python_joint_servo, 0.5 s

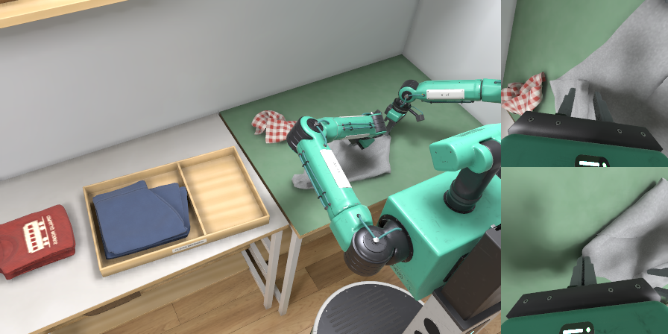R joints 104 52 -123 94 -72 61 10, 609 -315 819, 0 21 -98, -40 90 19, 2. L joints 97 -4 -114 85 66 -69 27, 630 -130 832, 52 2 -85, -81 -32 -50, 35. Torso joints 550. Base. Camera -319 820 2166, 57 -30 -76, -45 -89 3
right.servo_j([1.815, 0.908, -2.142, 1.649, -1.257, 1.064, 0.181])
right.gripper.move(0.002)
left.servo_j([1.701, -0.062, -1.983, 1.479, 1.157, -1.198, 0.464])
left.gripper.move(0.035)
torso.move(0.550)
base.move(0.000, 0.000, 0.000)

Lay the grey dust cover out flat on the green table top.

right.servo_j([1.816, 0.908, -2.142, 1.650, -1.257, 1.065, 0.182])
left.servo_j([1.643, -0.046, -1.883, 1.352, 1.327, -1.230, 0.564])
left.gripper.move(0.038)
